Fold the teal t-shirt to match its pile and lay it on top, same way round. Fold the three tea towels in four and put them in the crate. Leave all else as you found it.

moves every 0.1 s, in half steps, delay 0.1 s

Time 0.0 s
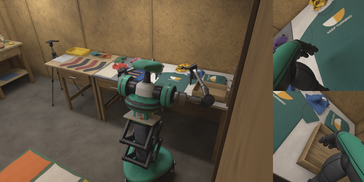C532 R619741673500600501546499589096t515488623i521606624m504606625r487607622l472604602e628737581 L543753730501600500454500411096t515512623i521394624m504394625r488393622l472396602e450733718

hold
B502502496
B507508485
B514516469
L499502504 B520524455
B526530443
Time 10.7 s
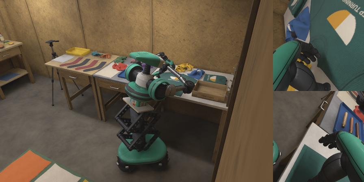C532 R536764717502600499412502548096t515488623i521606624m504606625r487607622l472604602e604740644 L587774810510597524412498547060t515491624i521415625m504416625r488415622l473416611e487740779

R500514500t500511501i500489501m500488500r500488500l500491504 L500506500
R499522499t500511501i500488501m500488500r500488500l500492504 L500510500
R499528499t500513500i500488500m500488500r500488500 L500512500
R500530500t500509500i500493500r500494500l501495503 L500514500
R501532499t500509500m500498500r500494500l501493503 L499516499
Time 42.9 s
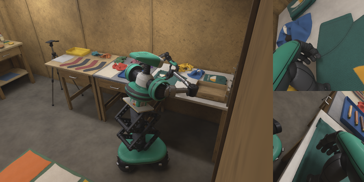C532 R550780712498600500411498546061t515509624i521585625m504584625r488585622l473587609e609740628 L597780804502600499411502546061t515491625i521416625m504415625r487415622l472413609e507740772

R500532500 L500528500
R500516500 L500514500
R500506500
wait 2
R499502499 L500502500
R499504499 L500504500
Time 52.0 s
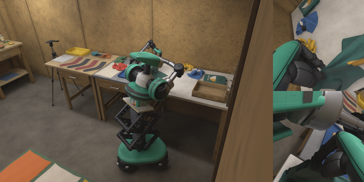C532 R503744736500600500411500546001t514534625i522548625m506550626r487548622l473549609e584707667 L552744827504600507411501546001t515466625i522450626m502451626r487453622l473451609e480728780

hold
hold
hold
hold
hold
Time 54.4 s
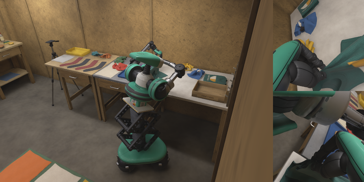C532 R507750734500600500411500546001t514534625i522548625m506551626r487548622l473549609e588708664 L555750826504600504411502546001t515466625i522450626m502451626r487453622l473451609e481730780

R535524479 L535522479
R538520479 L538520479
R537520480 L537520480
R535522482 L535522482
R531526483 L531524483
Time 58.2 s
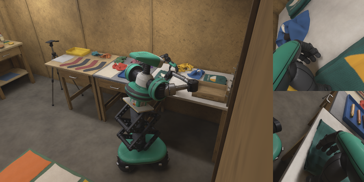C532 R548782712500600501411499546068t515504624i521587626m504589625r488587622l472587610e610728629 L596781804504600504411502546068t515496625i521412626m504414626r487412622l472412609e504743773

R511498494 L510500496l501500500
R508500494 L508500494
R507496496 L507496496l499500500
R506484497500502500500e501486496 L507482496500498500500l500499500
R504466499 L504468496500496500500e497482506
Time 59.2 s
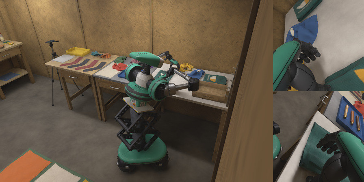C532 R551770711500600500413500550069t515504624i521589625m504589625r488589622l473588609e610723626 L599770802505600506408502539069t515495625i521411625m504411626r487411622l473409609e502739775

R506492511499510501500 L489492492500484500500
R506494514500510500500 L483494492500484500500
R507494516501512499500 L480494489500482500500
R509494520500512500500 L477494489500480500500
R511494523500512500500 L473494487500480500500
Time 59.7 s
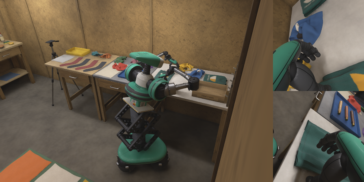C532 R553769715500600500418500558069t515504624i521589625m504589625r488589622l473588609e610721627 L595768800504600506403502524069t515495625i521411625m504411626r487411622l473409609e493740777

R513496527500514500500 L470496487499478499500
R513496530500514500500e496486516 L467496487499478499500
R514496534500516500500 L463496486497476500500
R514496537500516500500 L459494485499476501500
R517496540500518500500 L458496483499474501500
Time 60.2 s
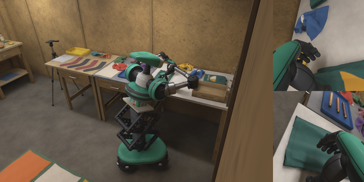C532 R557768722499600500426500568069t515504624i521589625m504589625r488589622l473588609e609719631 L587768796503600506400503504069t515495625i521411625m504411626r487411622l473409609e480740779

R517496542500518500500 L453498482497474500500
R520496545501520499500 L449496483497472500500e441482500
R520496548501520499500 L445496482497472500500
R520496551501522499500 L443496480497470500500
R520498554500522500500 L439500479497470500500
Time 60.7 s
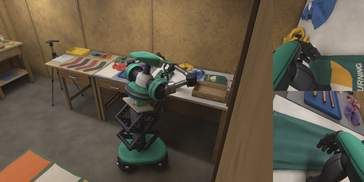C532 R561767734500600500439500579069t515504624i521589625m504589625r488589622l473588609e606717638 L574767792502600505402503480069t515495625i521411625m504411626r487411622l473409609e465737779

R523498557500522500500 L435498480499468501500
R524498561500524500500 L431498479499466501500
R524498564501526499500e479486541 L429498478497464500500
R526498565501526499500e476486544 L426498478494464500500
R526498568501526499500e473490547 L422498476494464500500
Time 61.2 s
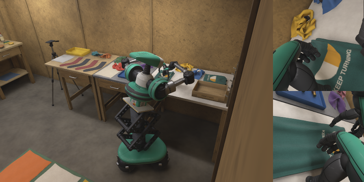C532 R567766749500600500457500590069t515504624i521589625m504589625r488589622l473588609e601715649 L557767786502600504412504452069t515495625i521411625m504411626r487411622l473409609e448730775

R526500568501526499500e470496550 L422498476496464501500
R521500558501522499500e472496543 L433498479496468501500
R516498544501518499500 L450498485496476501500
R510500524 L473500490
L492500497499496501500
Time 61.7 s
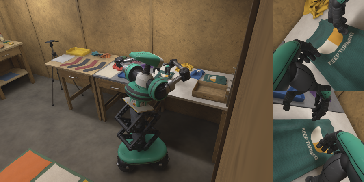C532 R572766764500600500475500597069t515504624i521589625m504589625r488589622l473588609e595714658 L541766781501600501428502430069t515495625i521411625m504411626r487411622l473409609e437724768

hold
hold
R499500499500508503500 L497500500499498499500
R497502500501516507500 L496502499497496494500
R499506499501524510500 L494508500496494493500
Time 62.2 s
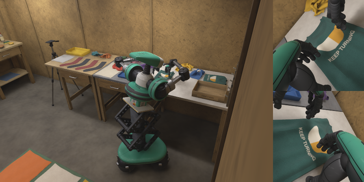C532 R573767764499600500478500598069t515504624i521589625m504589625r488589622l473588609e595714658 L540767781502600500429501429069t515495625i521411625m504411626r487411622l473409609e436723768

R499512499500528511500 L494512500494492492500
R499518499500532511500 L496518501493492490500
R497524497501532513500 L494524503493492490500
R499528499503530511500e500486494 L494528500494492492500
R499532499501528510500 L496532499496492490500
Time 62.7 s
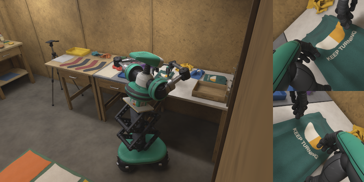C532 R572771764489599503504497600069t515504624i521589625m504589625r488589622l473588609e596712656 L540771781510599495434503425069t515495625i521411625m504411626r487411622l473409609e432721765

R500542500501526510500 L497540500496492490500
R501548499503524508500 L499546501494494492500
R500548497501520507500 L499544501497496494500
R500538500501514504500 L499536501499496496500
R500522500 L499520499
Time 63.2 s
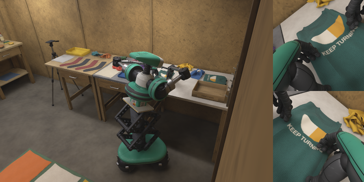C532 R572782764483598507525497597069t515504624i521589625m504589625r488589622l473588609e595713657 L539781781517598492439504421069t515495625i521411625m504411626r487411622l473409609e431721764

hold
hold
hold
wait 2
R499502499 L500502500
R499504499 L500504500
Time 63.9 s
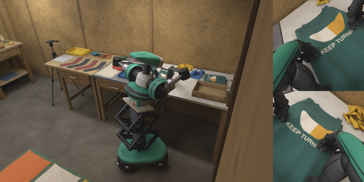C532 R572784764483598508526497596069t515504624i521589625m504589625r488589622l473588609e595713658 L539783781517598492439505421069t515495625i521411625m504411626r487411622l473409609e431721764

R500506500 L500506500
R500508500 L499506499
R500508500 L499508499
R500508500 L500508500
R500508500 L500508500
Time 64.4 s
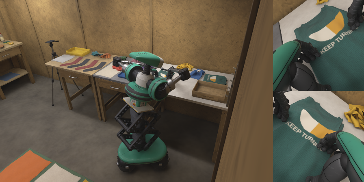C532 R572785764483598508526496596069t515504624i521589625m504589625r488589622l473588609e595714658 L539785781518598492439505421069t515495625i521411625m504411626r488411622l473409609e432721765

Rt500501500
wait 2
Rt500507500i500495500m500495500r500495500l500497500 Lt500496500i500505500m500505500r500505500l500505500
R500508500l500497500
Ri500495500r500495500l500498500 Li500505500m500505500r500505500l499505500
Rt499506500i500495500m500495500r500495500l499502499 Lt500496500i500505500m500505500r500505500l499505500
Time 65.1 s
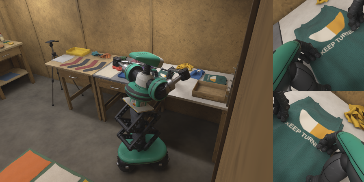C532 R572785764483598509526496596062t516508624i521585625m504586625r488586622l474583611e596714658 L539785781518598492439505421064t515494624i521415625m504414625r488415622l473415609e432721765

Rt499506500i500495500r500495500l499503498 Lt500495500i500505500m500505500r500505500l500506500
Ri500495500m500495500r500495500l499505498 Li500505500m500505500r500505500l500506500
Rt499505500i500495500m500496500r500495500l499508498 Lt499495500i500505500m500505500r500505500l500505500
Rt499505500i500495500m500496500r500495500 Lt499495500i500505500m500505500r500505500l500506500
Ri500495500m500496501r500495500 Lt499495500i500505500m500505500r500505500l500506500
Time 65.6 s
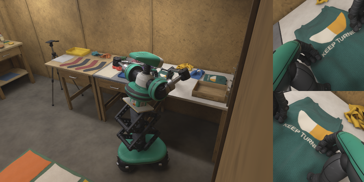C532 R572785764483598509526496596051t515513624i521578625m504581625r488580621l473586610e596714658 L539785781518598492439505421055t516491624i521422625m504420625r488421622l472423609e432721765

Rt500505500i500495500m500496501r500495500 Lt499495500i500505500m500505500r500505500l500506500
Ri500495500m500496501r500495500 Lt500494500i500505500m500505500r500505500l500505500
Rt500504500i500495500m500495500r499495500 Li500505500m500505500r500505500l500505500
R500508500t499504500i500495500m500495500r499495500 Lt500494500i500505500m500505500r500505500l500505500
R500508500499502501500i500495500m500495500r500495500 Lt499494500i500505500m500504500r500505500l500505500
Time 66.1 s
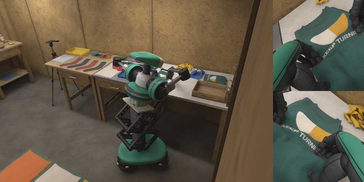C532 R572785764483598509526496596040t516517624i521570625m504575625r488573622l472590609e596714658 L539785781518598492439505421043t516487624i521430625m504427625r488429622l472431609e432721765

Rt499504500i500495500m500496500r500495500 Lt499494500i500505500m500504500r500505500l500505500
Rt500504500i500495500m500496500r500495500 Lt499494500i500505500m500504501r500505500l500505500
Ri500495500m500496501r500495500 Lt499494500i500506500m500504501r500505500l500505500
Rt500504500i500495500m500496501r500495500 L499508501t499493500i500506500m500504501r500506500l501505500
Rt499504500i500495500m500496501r500495500 Lt499493500i500506500m500505500r500506500l501505500
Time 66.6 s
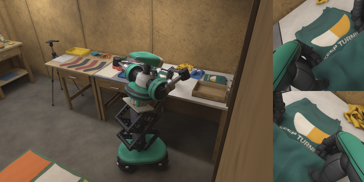C532 R572785764483598509527496596029t516521624i521562625m505568625r488567621l472590609e595714658 L539785781518598492439505421030t516481625i521437626m504433625r488436622l472439609e432721765

Rt499504500i500495500m499496500r500495500 Lt499493500i500506500m500505500r500506500l500505500
Rt499504500i500495500m499496500r500495500 Lt499493499i500507499m500505500r500506500l500505500
Rt500505500i500494500m500496500r500495500 Lt499493499i500507499m500504500r500506500l500505500
R500510500t500505500i500494500m500496501r500495500 Lt499493499i500507499m500504500r500506499l500505500
Rt500505500i500494500m500497501r500495500 Lt500494500m500504501r500506499l500505500
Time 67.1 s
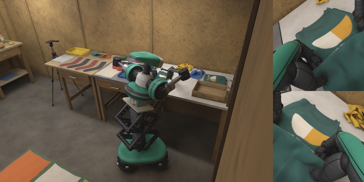C532 R572785764483598509527496596017t515526625i521555626m504561624r488560621l472590609e595714658 L539785781518598492439505421015t515473624i521445626m504440625r488444622l472447609e432721765

Rt500505500i500494499m500496501r500495500 Lt500494500i500506499r500506499
Rt499506500i500494499m500496501r500495500 Lt499494500i500506499m499504501r500505500
Rt499506499m500496500r500495500 Lm499505500r500504500
R501508499t499503499m500495500r500495500 Lt499497499m500505500r500503500
Rm500495500r500495500 L499508501t500494499i499503499m500501500
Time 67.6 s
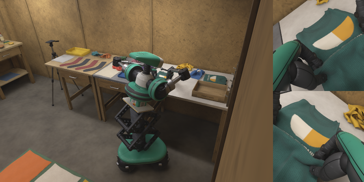C532 R572785764483598509527496596009t516528625i521549625m504556625r488553622l472590609e595714658 L539784781518598493439505421008t515471625i522449626m504446625r488452622l472451609e432721765

Ri500499500r500495500 Lt501482496i498509497m500503499
Rm500495500r500496500 Lt502471490i498514494m500505497
Rm500495500 Lt503464485i498519491m501508496
Ri500499500m500495500 Lt503465485i498520491
Rt500509498i499496498m500499499
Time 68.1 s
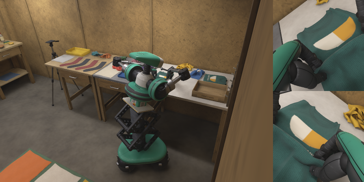C532 R572785764483598509527496596007t515527625i521549625m504550625r488547622l472590609e595714658 L539785781518598492439505421004t516467625i521449626m504447625r488453622l472451609e432721764

Rt501521494i499489496m500497498
Rt503532488i498484493m501494496l500499500 Lt503466485m500508497
R500510500t503535486i498484492m501492496 Lt503465485
L501508501i498521490
Rl500498500 Lm500508496
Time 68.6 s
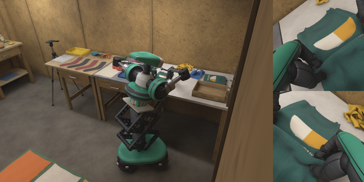C532 R572785764483598509527496596004t516530624i521549625m505549624r488547622l472589609e595714658 L539784781518598492439505421004t516467625i521449626m504448625r488453622l472451609e432721765

hold
R500508500
R497508500500500500500i498481491l500498500
R497510500
Rm500492496 L500508500500500500500
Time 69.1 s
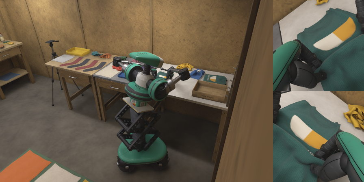C532 R571785764483598509527496596004t516530624i521549625m505549625r488547622l472585609e595714658 L540784781518598492439505421003t516467625i521448626m503448625r488453622l472451609e432721765

Rl500498500
R499508501
hold
R499510501501500501500t503533486l500499500 Li498522490
Rl500499500
L501508501500500500500
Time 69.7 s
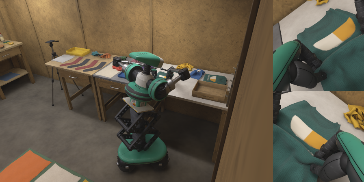C532 R571785764483598510527495596003t516530624i521549625m504549624r488547622l472583609e596714658 L540784781518598493439505421003t516467625i521448626m503448625r488453622l472451609e432721765

Rl500499500 Lt503465484
R497508500l500499500
R497508500500502500500 L500508500500498500500
Rl500499500
R499510501500500500500l500499500 L501508499
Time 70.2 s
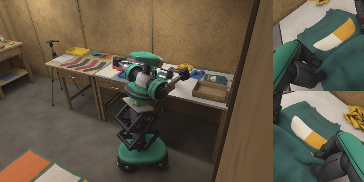C532 R571785764483598511527494596003t516530624i521549625m504549625r488547622l472581609e595714658 L540784781519598493440506421003t516467625i522449626m503448625r488453622l472451609e432721765

R499510501501500501500 L503508500500500500500
Rl500499500
R499508501l500499500
R499508501500500500500l500498500 L500508500500500500500
R499510501m501492496
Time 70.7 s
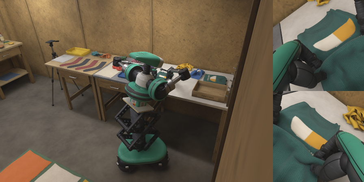C532 R571785764483598512527493596003t516530624i521549625m504549624r488547622l472580609e596714658 L540784780519598494440507420003t516467625i522449626m503448625r488453622l472451609e432721765

hold
Rl500498500
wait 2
R499498501l500498500 L500498500500500500500
R499484501501498501500 L500484500
R500466500503494500500 L501466501501502499500
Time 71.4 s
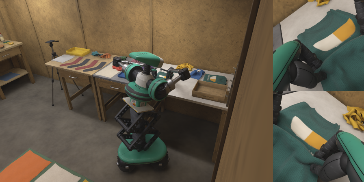C532 R571785764484598512527493596004t516530624i521549625m504549625r488547622l472576609e596713657 L540784780519598494440507420003t516467625i522449626m503448625r488453622l472451609e431721764

R501450499503494500500l501498500 L500450500
R500440497503494500500m501491496 L499442499
R499438499504494499500t503533486e501476487 L499442499503500497500
R500440500504494499500l500499500e500472486 L500442500
R500442500504494499500l500499500 L500442500503500497500
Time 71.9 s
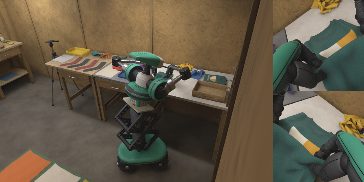C532 R571772764484598514522490597003t516530624i521549625m505549626r488548622l473574609e597708654 L540771780521598496439510421003t516467625i522449626m503448625r488453622l472451609e429718762

R501442499504492499500 L500442500504500499500
R501438499506492497500l500499500 L500440500506502497500
R500438500506494497500l500499500 L500438500506502497500
R499440499506494497500 L500438500507500496500
R500440500507494496500l500499500e500480489 L500440500507500496500
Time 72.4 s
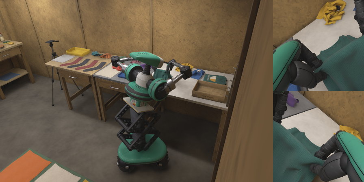C532 R571756765485597517516485598003t516531624i521549625m505549626r488548622l473573609e597705650 L540756781523597500439514422003t516467625i522449626m503448625r488453622l472451609e428718761

R500440500508494497500l500499500e499478487 L501442499507500496500e500498500
R500440500508494497500 L500442500506500497500e507510507
R500444497506494497500l500498500 L500444500507500499500
R500444500507496496500 L501444501508502497500
R500448500508498497500 L500448500507502496500
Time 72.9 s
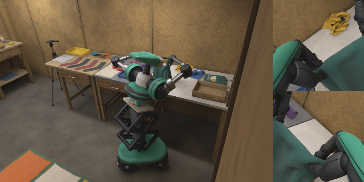C532 R571741765487597522511479597003t516531624i521549625m505549626r488547622l473571609e597700648 L540741781526596506440521423003t516467625i522449626m503448625r488453622l472451609e429719762

R500450500508498497500t503533486l500498500 L501450499507502496500
R501452499507500499500 L503452500507502496500
R506454497506502497500 L507454501507502496500
R510456496507504496500l500498500e494476486 L514456503507504496500
R514456494507506496500 L523458506507508496500
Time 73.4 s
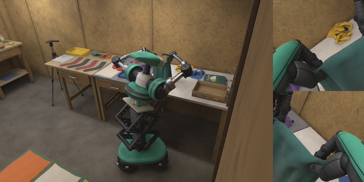C532 R572729765489595529510472596003t516531624i521549625m505550626r488547622l472569609e596696645 L541728781529595512439528426003t516467625i522448626m503448625r488453622l472451609e433721765

R518458493507508496500 L530460507506510494500
R524460493507510496500l500498500 L537460508506512494500
R527462490508512497500 L542462508506514494500
R531464489508514497500 L548462511508516494500
R534464486507516496500l500498500 L552464510507516493500
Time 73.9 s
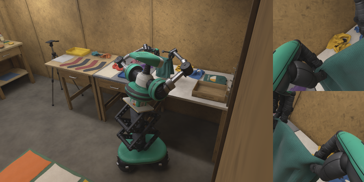C532 R578719763495593536517465592003t516531624i521550625m505550626r488547622l472566609e596692640 L550718784535593513433534434003t516466625i522448626m503448625r488453622l472451609e445725773

R534466486508518494500t503533486m500490494 L557466511507518493500
R535468487508518494500l500498500 L555468513507518493500
R530474490507516496500l500498500 L547474510507516493500
R521482493504512499500t503534486m503490495e491482489 L533480507506510494500
R510490496l501498500e494488492 L517490503503506497500
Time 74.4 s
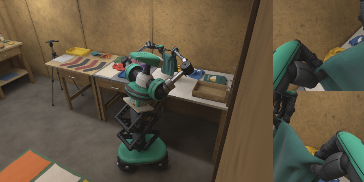C532 R586711761504591542529458586003t515531624i521550625m502549626r488547622l472564609e595687636 L563710787541590513427541446003t517466625i522448626m503448625r488453622l472451609e458728778

R503494497501502499500l501498500
L500500500
Rl500498500 L500500500
hold
hold
